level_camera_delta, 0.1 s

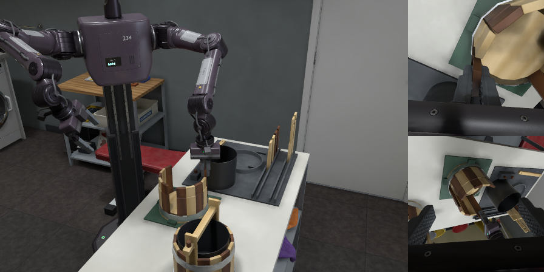R -381 562 1128, 43 82 37, -2 -40 92, 110. L -4 785 1239, 0 100 0, -100 0 -1, 9. Base. Camera 1778, -1 45 89, 100 1 0

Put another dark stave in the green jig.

R500500500500500500500 L500513501500500500491 B500500500
